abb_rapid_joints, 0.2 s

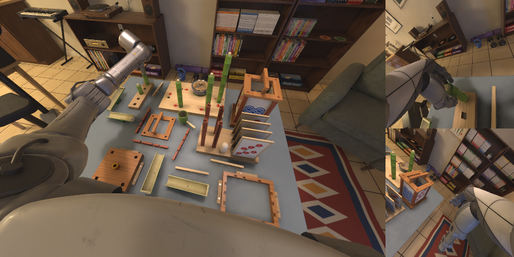R joints 8 93 30 128 96 -86 33, 472 -439 416, 0 0 -100, 99 17 0, 104, tips 9 -10 133, 25 112 135, 6 113 135, -11 113 131. L joints 54 45 -34 62 32 -74 54, 820 489 127, 0 0 -100, -81 -58 0, 39, tips 14 -24 135, 25 -79 136, 6 -79 136, -11 -80 132. Torso joints 689. Base. Head 12 55. Camera 126 14 596, 56 12 -82, 21 -98 0
T_ROB_R: MoveAbsJ [8.5,93.0,29.9,127.8,96.4,-86.2,33.3], vmax, fine, tool0;
T_ROB_R: g_MoveTo 103.7;
T_ROB_R: Set_thumb [8.7,-10.1,133.0];
T_ROB_R: Set_index [24.9,112.3,134.9];
T_ROB_R: Set_middle [6.5,112.7,135.3];
T_ROB_R: Set_ring [-11.4,113.2,131.3];
T_ROB_L: MoveAbsJ [53.5,44.8,-34.2,61.6,31.5,-73.8,53.6], vmax, fine, tool0;
T_ROB_L: g_MoveTo 39.0;
T_ROB_L: Set_thumb [14.2,-24.0,134.5];
T_ROB_L: Set_index [24.9,-78.9,135.6];
T_ROB_L: Set_middle [6.1,-79.4,135.5];
T_ROB_L: Set_ring [-11.1,-80.1,131.7];
Set_torso [688.9];
Set_base [0.0,0.0,0.0];
Set_head [11.9,55.0];

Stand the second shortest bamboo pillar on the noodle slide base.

T_ROB_R: MoveAbsJ [8.4,93.0,29.9,127.8,96.4,-86.2,33.3], vmax, fine, tool0;
T_ROB_R: Set_thumb [8.8,-9.9,133.1];
T_ROB_R: Set_index [24.9,112.2,134.9];
T_ROB_R: Set_middle [6.5,112.7,135.4];
T_ROB_R: Set_ring [-11.4,113.0,131.4];
T_ROB_L: MoveAbsJ [52.7,44.1,-34.5,60.8,30.7,-72.3,54.0], vmax, fine, tool0;
T_ROB_L: g_MoveTo 29.7;
T_ROB_L: Set_thumb [15.2,-29.0,134.5];
T_ROB_L: Set_index [24.9,-72.9,135.6];
T_ROB_L: Set_middle [6.1,-74.4,135.5];
T_ROB_L: Set_ring [-11.1,-74.1,131.7];
Set_head [12.0,55.0];
